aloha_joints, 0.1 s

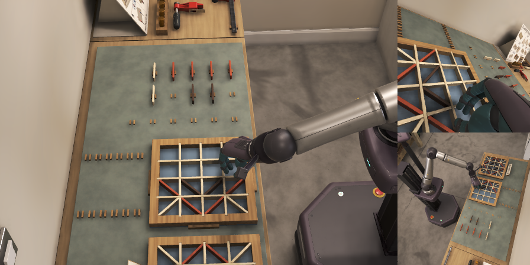R joints -68 38 -54 92 -9 49 75, 561 165 67, 4 -3 -100, 71 -70 5, 12, tips 15 33 124, 24 61 125, 6 60 126, -10 42 60, -22 40 54. Torso joints 570. Base. Camera 657 1020 1254, -1 -64 -77, -100 3 -2
[-1.189, 0.658, -0.945, 1.598, -0.165, 0.849, 1.311, 0.13, 0.015, 0.033, 0.124, 0.024, 0.061, 0.125, 0.006, 0.060, 0.126, -0.010, 0.042, 0.060, -0.022, 0.040, 0.054, 0.570, 0.000, 0.000, 0.000]

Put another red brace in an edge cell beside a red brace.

[-1.061, 0.587, -0.914, 1.653, -0.185, 0.708, 1.138, 0.13, 0.015, 0.034, 0.124, 0.024, 0.061, 0.125, 0.006, 0.060, 0.126, -0.010, 0.041, 0.062, -0.021, 0.039, 0.058, 0.570, 0.000, 0.000, 0.000]
